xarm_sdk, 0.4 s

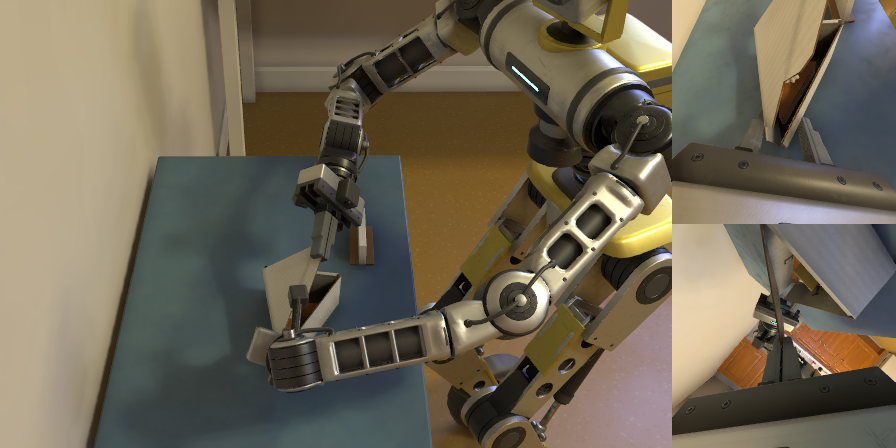R 467 48 895, 51 80 -31, -61 8 -79, 1. L 551 118 789, -19 -73 -66, -81 50 -31, 42. Base. Camera 870 1052 1835, -30 -71 -63, -92 39 0
right.set_servo_cartesian([466.9, 47.6, 894.5, -111.5, 32.3, -44.1])
right.set_gripper_position(6)
left.set_servo_cartesian([551.1, 117.9, 789.0, -154.6, -43.1, -139.6])
left.set_gripper_position(321)
base.move(0.0, 0.0, 0.0)

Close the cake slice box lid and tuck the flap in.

right.set_servo_cartesian([464.5, 47.7, 890.8, -111.9, 17.0, -37.3])
right.set_gripper_position(0)
left.set_servo_cartesian([551.0, 118.0, 788.9, -154.6, -43.1, -139.6])
base.move(-0.1, 0.0, 0.0)
